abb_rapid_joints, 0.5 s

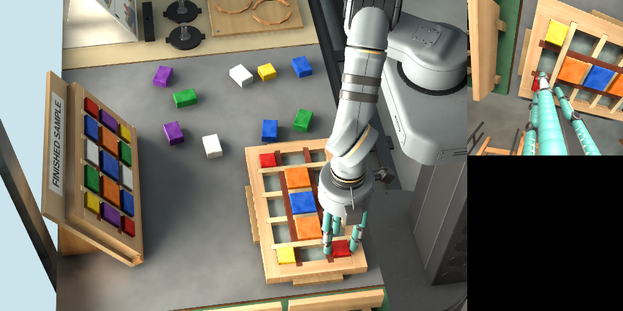R joints 39 -110 41 94 -10 47 -3, 316 309 37, 0 8 -100, 86 -50 -4, 45. Torso joints 762. Base. Camera 590 1051 1351, -5 -60 -80, -99 12 -2
MoveAbsJ [38.7,-109.6,41.2,94.0,-9.9,46.9,-2.7], vmax, fine, tool0;
g_MoveTo 45.3;
Set_torso [761.9];
Set_base [0.0,0.0,0.0];

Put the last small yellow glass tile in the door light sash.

MoveAbsJ [45.3,-110.8,32.5,103.3,-9.5,46.9,-9.7], vmax, fine, tool0;
Set_base [0.0,0.1,0.0];
